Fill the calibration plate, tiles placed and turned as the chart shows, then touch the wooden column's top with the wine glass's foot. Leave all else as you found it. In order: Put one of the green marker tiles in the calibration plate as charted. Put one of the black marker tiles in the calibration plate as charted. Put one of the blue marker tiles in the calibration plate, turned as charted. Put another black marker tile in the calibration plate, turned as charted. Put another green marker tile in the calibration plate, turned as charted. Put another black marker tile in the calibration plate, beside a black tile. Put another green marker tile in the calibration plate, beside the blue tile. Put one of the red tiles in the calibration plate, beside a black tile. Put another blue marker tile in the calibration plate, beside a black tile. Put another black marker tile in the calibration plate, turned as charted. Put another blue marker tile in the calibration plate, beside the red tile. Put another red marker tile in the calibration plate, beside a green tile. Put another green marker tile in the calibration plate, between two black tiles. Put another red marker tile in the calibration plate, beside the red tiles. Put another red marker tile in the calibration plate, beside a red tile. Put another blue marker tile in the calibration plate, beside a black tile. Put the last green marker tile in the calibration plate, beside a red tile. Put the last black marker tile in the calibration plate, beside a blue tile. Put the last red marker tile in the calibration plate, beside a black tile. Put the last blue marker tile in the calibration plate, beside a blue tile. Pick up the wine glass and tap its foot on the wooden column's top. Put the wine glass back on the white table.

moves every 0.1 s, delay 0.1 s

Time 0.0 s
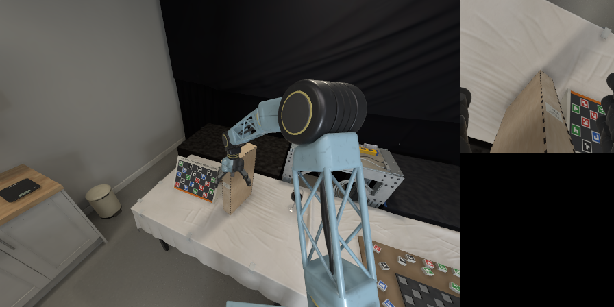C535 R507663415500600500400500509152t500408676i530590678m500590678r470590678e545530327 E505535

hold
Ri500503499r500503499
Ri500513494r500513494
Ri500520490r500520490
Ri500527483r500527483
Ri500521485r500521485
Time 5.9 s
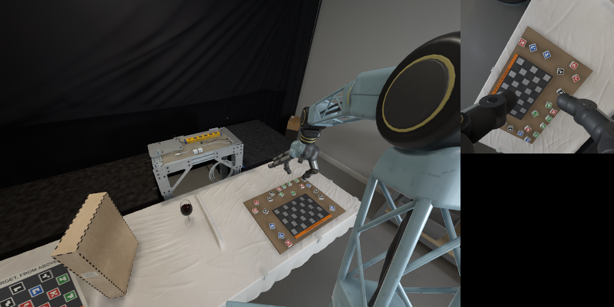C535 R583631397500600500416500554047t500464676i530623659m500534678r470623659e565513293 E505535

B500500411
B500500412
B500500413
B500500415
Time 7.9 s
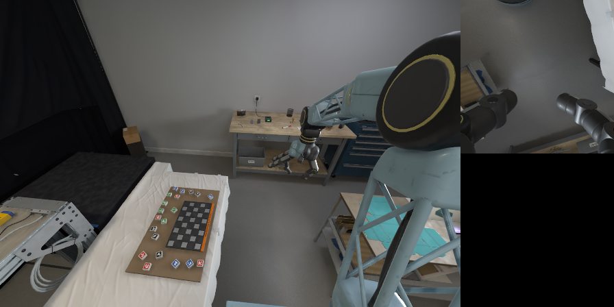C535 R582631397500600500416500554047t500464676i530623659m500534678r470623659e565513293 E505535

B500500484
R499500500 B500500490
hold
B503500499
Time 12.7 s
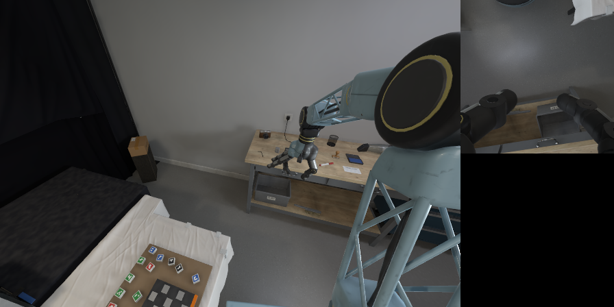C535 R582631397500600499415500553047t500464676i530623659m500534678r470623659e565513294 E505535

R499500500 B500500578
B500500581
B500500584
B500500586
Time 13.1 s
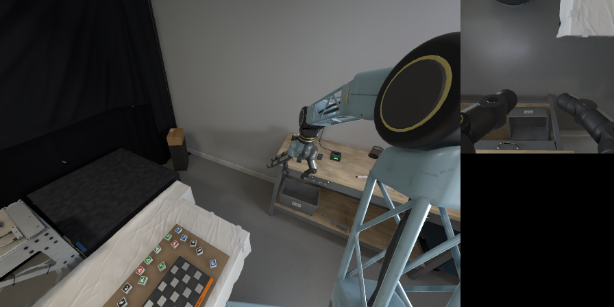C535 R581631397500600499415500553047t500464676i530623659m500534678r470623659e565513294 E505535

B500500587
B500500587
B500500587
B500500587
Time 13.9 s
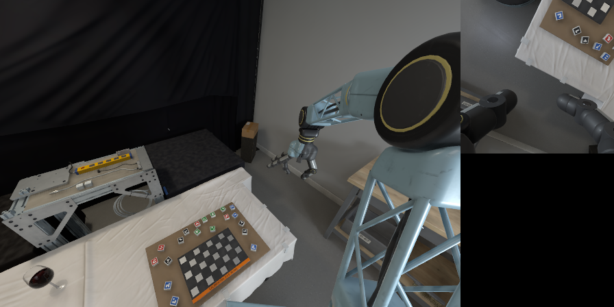C535 R581631397500600499415500553047t500464676i530623659m500534678r470623659e565513294 E505535

B500500574
B500500569
B500500565
B500500560
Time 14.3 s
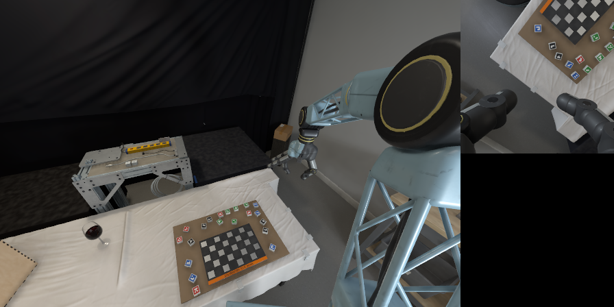C535 R581631397500600499415500553047t500464676i530623659m500534678r470623659e565513294 E505535

R501500500 B500500554
B500500548
B500500542
B500500535
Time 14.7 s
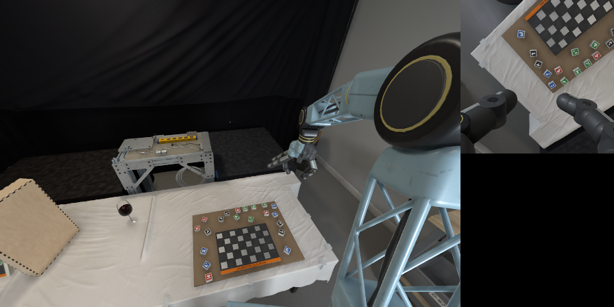C535 R582631397500600499415500553047t500464676i530623659m500534678r470623659e565513294 E505535

B500500528
R501500500 B500500521
B500500513
R502500499 B500500506
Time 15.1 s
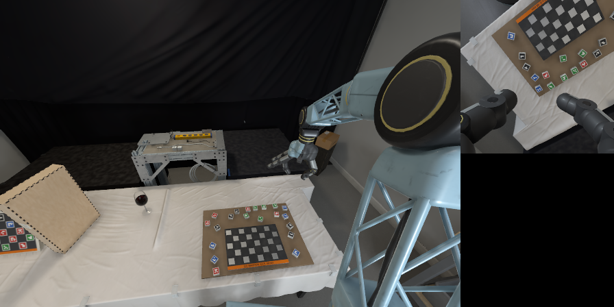C535 R582631397500600500415500553047t500464676i530623659m500534678r470623659e565513294 E505535

hold
hold
hold
hold
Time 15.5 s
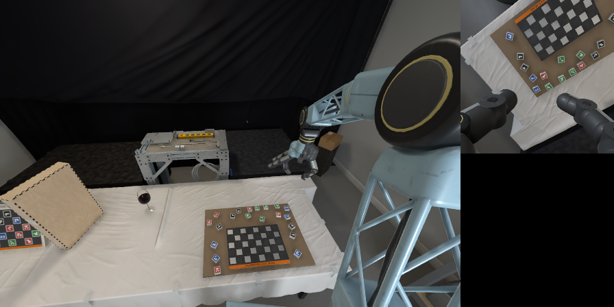C535 R582631397500600500415500553047t500464676i530623659m500534678r470623659e565513294 E505535

R500502500
R500506500e500506500
R500511500e500512500
R500516500e500518499
R500519500e500520499
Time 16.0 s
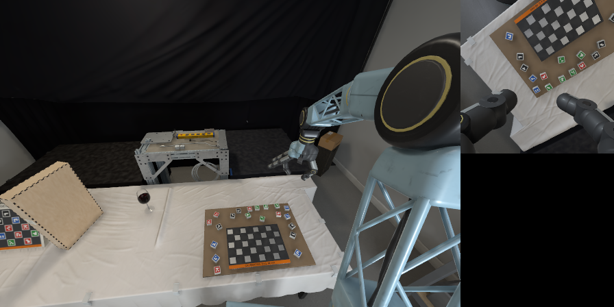C535 R582631397500600500415500553047t500464676i530623659m500534678r470623659e565514294 E505535

R500524500e500523501
R500528500e500524502
R500528500e500524502
R500525499e500523500
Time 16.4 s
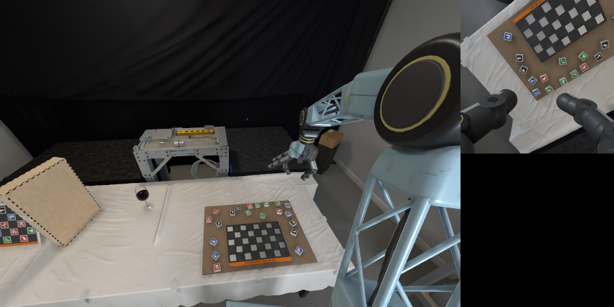C535 R582632397500600500415500553047t500464676i530623659m500534678r470623659e565513295 E505535

R500523499e500523500
R500523500e500523500
R500522501e500523500
R500522500e500523500
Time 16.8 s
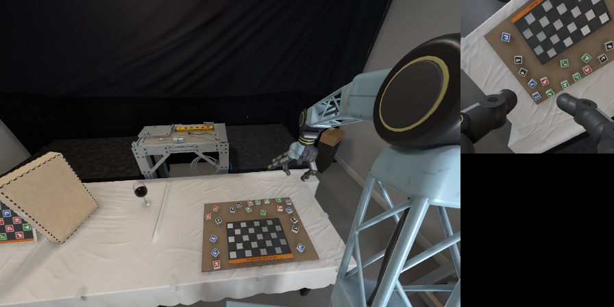C535 R582633397500600500415500553047t500464676i530623659m500534678r470623659e565514295 E505535

R500521499e500522499
R500523500e500522500
R500522501e500522500
R500522500e500522500
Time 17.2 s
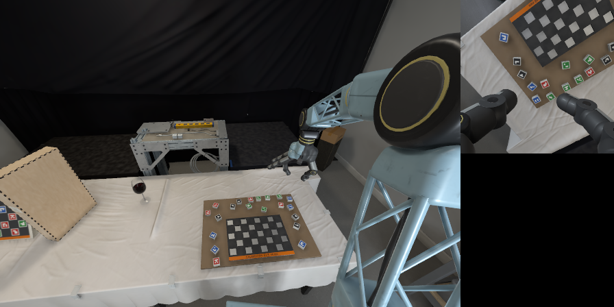C535 R582633397500600500415500553047t500464676i530623659m500534678r470623659e565514295 E505535

R501521499e500522499
R501521499e500522499
R500523500e500523500
R500523500e500523500
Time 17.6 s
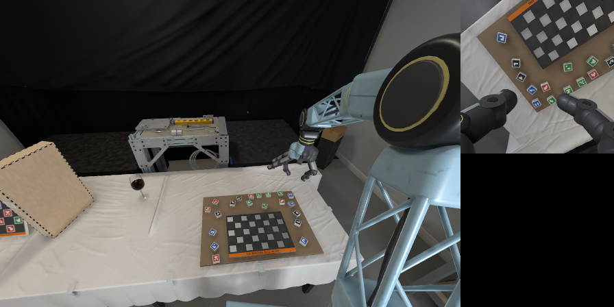C535 R582633397500600500415500553047t500464676i530623659m500534678r470623659e565513295 E505535

R500523500e500523500
R500522500e500523500
R500522500e500523500
R500523500e500523500
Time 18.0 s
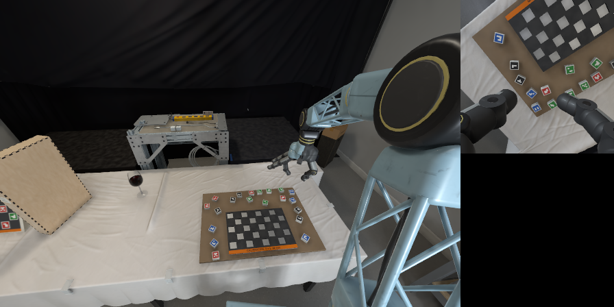C535 R582633397500600500415500553047t500464676i530623659m500534678r470623659e565514295 E505535

R500523500e500523500
R500522500e500523500
R500522500e500523500
R500520500e500522499
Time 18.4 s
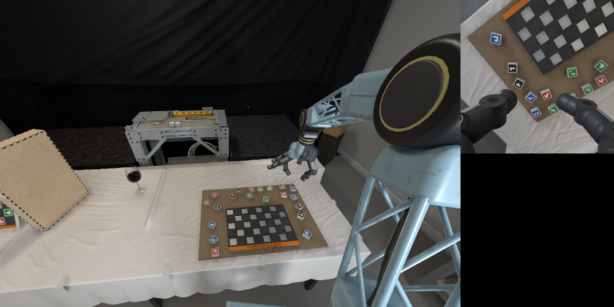C535 R582633397500600500415500553047t500464676i530623659m500534678r470623659e565513295 E505535

R500517500e499521498
R500512500e499517498
R500507500e500510499
hold
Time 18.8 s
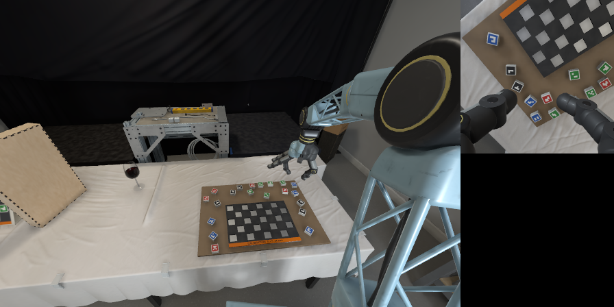C535 R582631397500600500415500553047t500464676i530623659m500534678r470623659e565513294 E505535

hold
hold
hold
hold
R495512508500505500500
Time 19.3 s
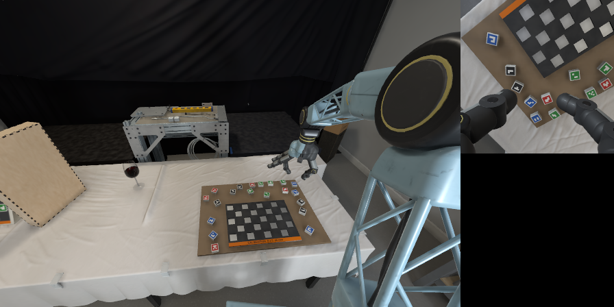C535 R582631397500600500415500553047t500464676i530623659m500534678r470623659e565513294 E505535

R489525519500511500500
R482541532500518500500
R479550539500523500500
R477554541500525500500
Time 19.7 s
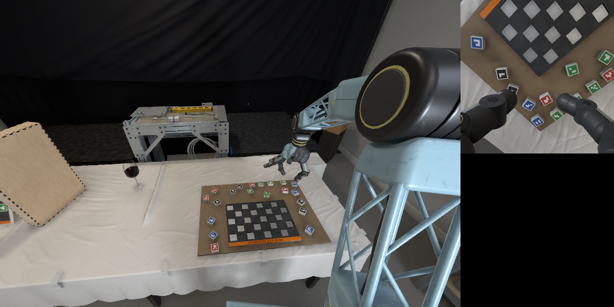C535 R577642406500600499426500568047t500464676i530623659m500534678r470623659e565516303 E505535

R476556543501525500500
R475555543501525499500
R475555542501525499500
R475555543502525499500
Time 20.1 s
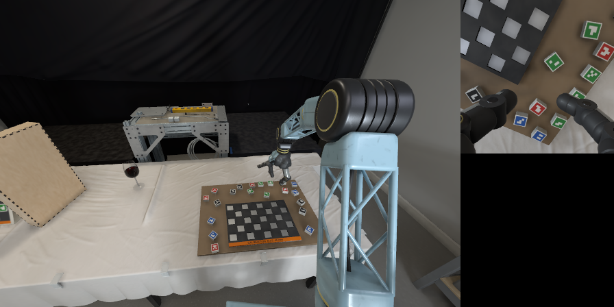C535 R568664423500600498454502589047t500464676i530623659m500534678r470623659e562528326 E505535

R476554542502525500500
R477549539502522500500
R481543534502519500500
R485533526502515500500
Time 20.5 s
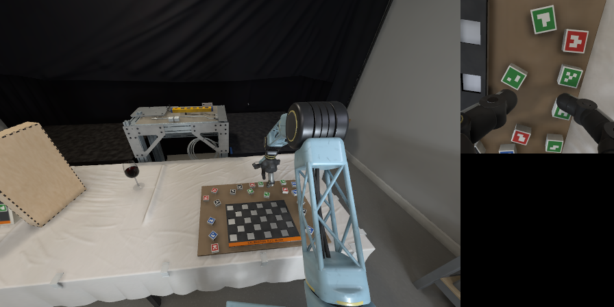C535 R559684439500600499485501599047t500464676i530623659m500534678r470623659e555545345 E505535

R490523518501511500500
R494512510501506500500
hold
R501499500
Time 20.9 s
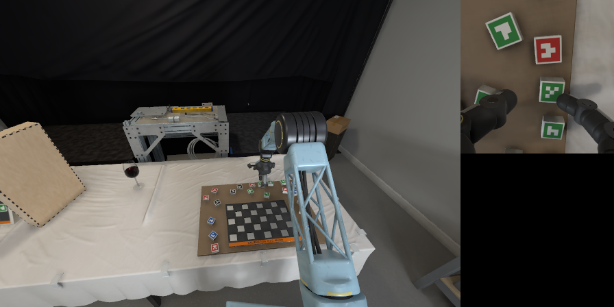C535 R555693445500600499499501600047t500464676i530623659m500534678r470623659e551555353 E505535

hold
hold
R500502510
R500504518
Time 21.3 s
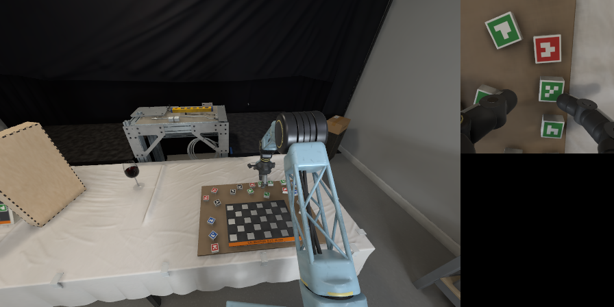C535 R556693445500600500499500600047t500464676i530623659m500534678r470623659e551554353 E505535

R500505516
hold
hold
hold
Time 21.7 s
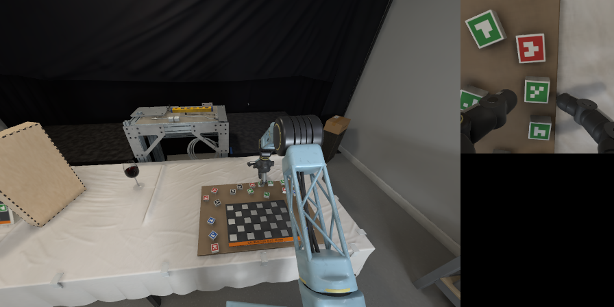C535 R556694450500600500499500600047t500464676i530623659m500534678r470623659e551558356 E505535

hold
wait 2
R499499500
hold
hold
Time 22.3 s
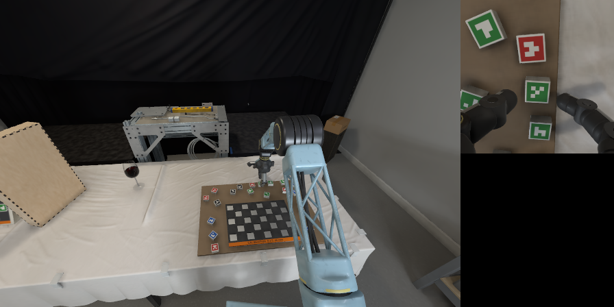C535 R556694450500600500499500600047t500464676i530623659m500534678r470623659e551558356 E505535

hold
R501501500
R500503500
R500505500
R500506500
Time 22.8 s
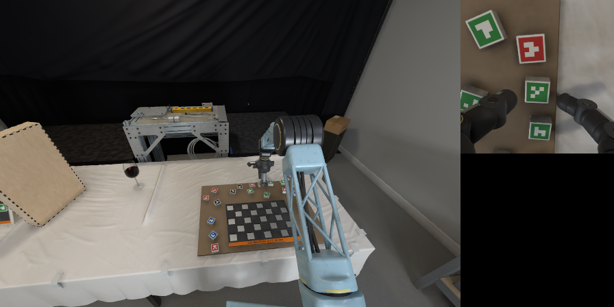C535 R556694450500600500499500600047t500464676i530623659m500534678r470623659e551559356 E505535

R500506500
R500506500
R500506500
R500506500
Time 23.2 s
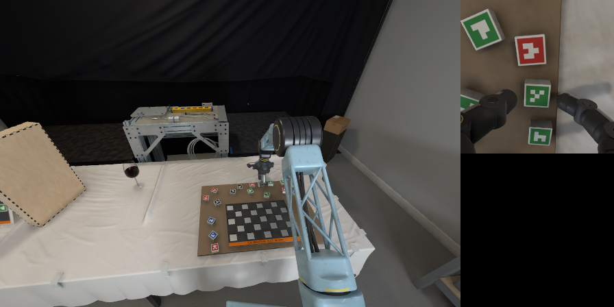C535 R555696450500600500499500600047t500464676i530623659m500534678r470623659e551560357 E505535

R500506500
R500506499
R500505499
R501504500
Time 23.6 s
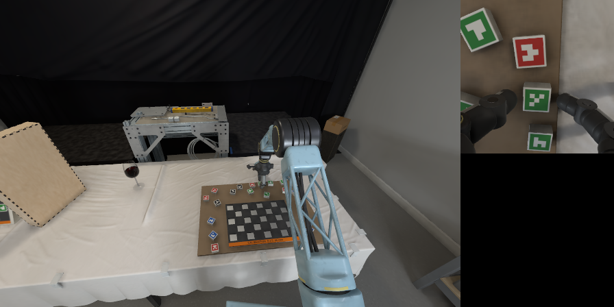C535 R555699450500600500499500600047t500464676i530623659m500534678r470623659e551561358 E505535

R500503500
R500503500
R500503500
R500503500
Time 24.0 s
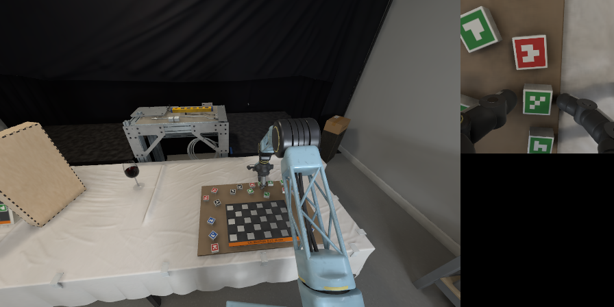C535 R555701450500600500499500600047t500464676i530623659m500534678r470623659e551562359 E505535

R500503500
R500500500
hold
hold
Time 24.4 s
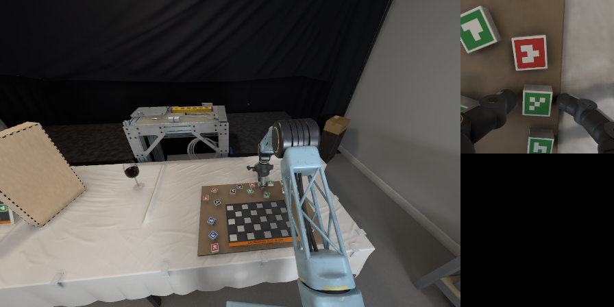C535 R556701450500600500499500600047t500464676i530623659m500534678r470623659e551562359 E505535

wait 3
R500498500
R500497500501500500500t500501500i500502498m500499500r500502498
R500497500t500505500m500496500
hold
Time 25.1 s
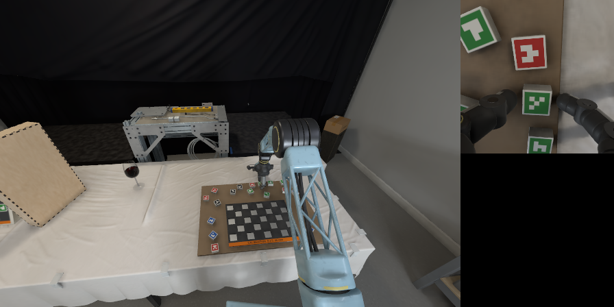C535 R555700450500600500499500600046t500464676i530623659m500534678r470623659e551561358 E505535

Rt500505500m500496500
Rt500505500m500496500
Rt500504500m500496500
Rt500504500m500496500
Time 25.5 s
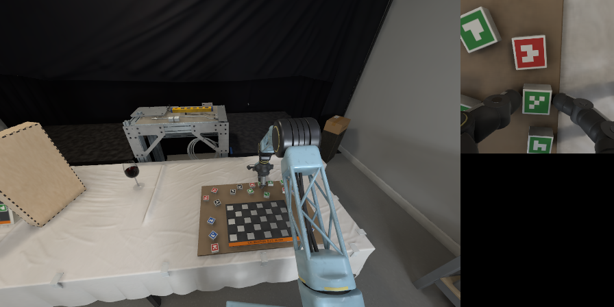C535 R555700450500600501499499600035t500470676i530622660m500528678r470622659e551561358 E505535

Rt500504500m500496500
Rt500502499m500497499
Rt500508498i500499500m500487496r500499500
Rt500514495i500496503m500477492r500496503
Rt500516494i500493506m500475490r500493506
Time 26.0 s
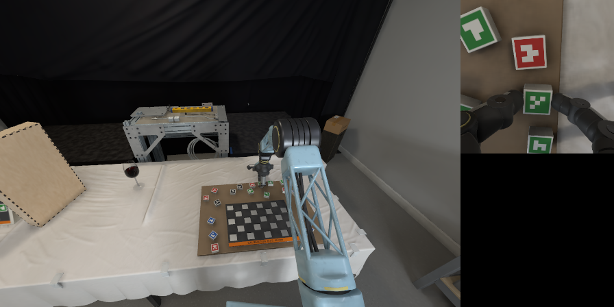C535 R555700450500600501499499600029t500473676i530619662m500525678r470619662e551561358 E505535

Rt500517494i500494504m500475490r500494504
Ri500495503r500495503
Ri500496503r500496503
Ri500492505r500492505
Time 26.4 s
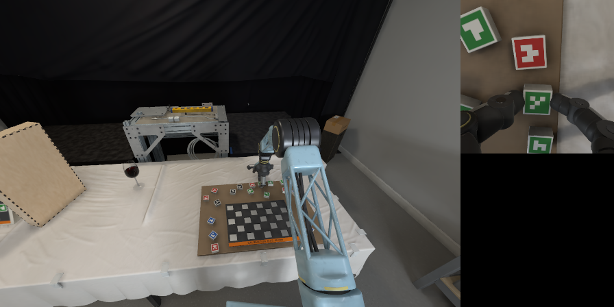C535 R555700450500600501499499600028t500474675i530610668m500525677r470610668e551561358 E505535

hold
Ri500497502r500497502
Ri500497501r500497501
R500498500
R500490500
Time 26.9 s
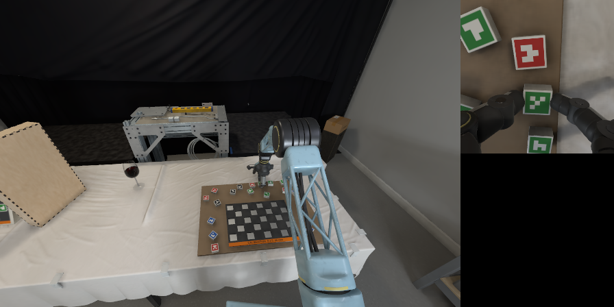C535 R555700450500600501499499600028t500474675i530602673m500525677r470602673e551561358 E505535

R500481497i500496502r500496502
R499474486i500495502r500495502
R499474471
R498481453500499500500i500496502r500496502
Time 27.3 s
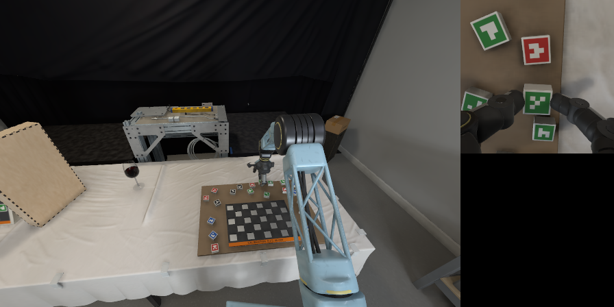C535 R555693447500600501499499600028t500474675i530598675m500525677r470598675e551557355 E505535

R498490441
R497497435499498500500
R497499434499498500500
R497500434499498500500
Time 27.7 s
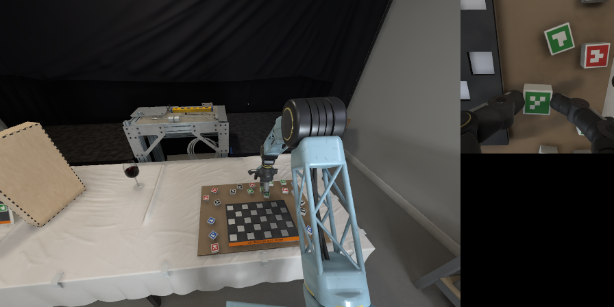C535 R554689424500600501497499600028t500474675i530595676m500525677r470595676e551541342 E505535

R497500434
R497500434499499500500
R497500434499498500500
R497500434
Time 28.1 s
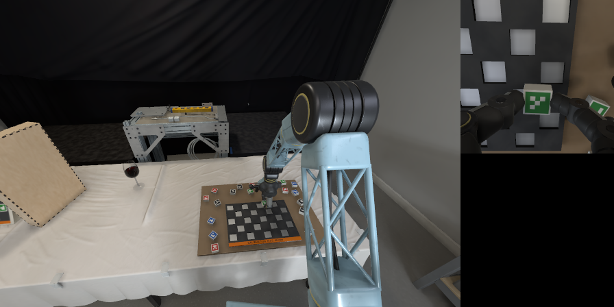C535 R553689398500600502495498600028t500474675i530595676m500525677r470595676e551530328 E505535

R497500436499498500500
R498502441
R498503448499499500500
R499504461499499500500
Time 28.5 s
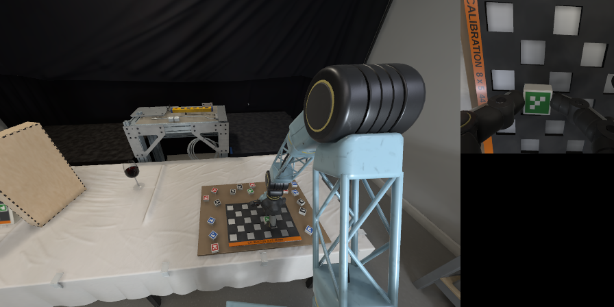C535 R551690371500600502492498600028t500474675i530595677m500525677r470595676e551520312 E505535

R499504473
R499503486
hold
hold
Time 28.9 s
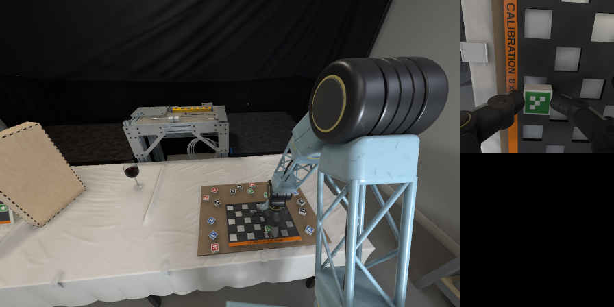C535 R551691363500600502492498600028t500474675i530595677m500525677r470595677e551519310 E505535

hold
hold
hold
R500507498
R500514497
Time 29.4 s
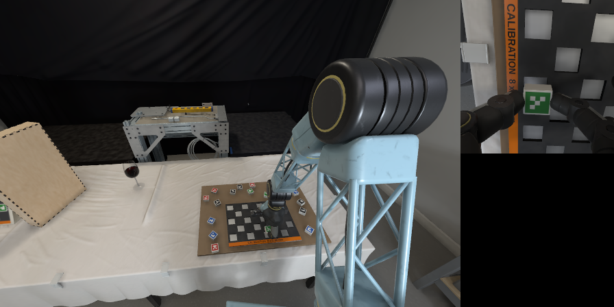C535 R551691363500600501492499600028t500474675i530595677m500525677r470595677e551519310 E505535

R500516497501499500500
R500512499
R500508500
R500506501
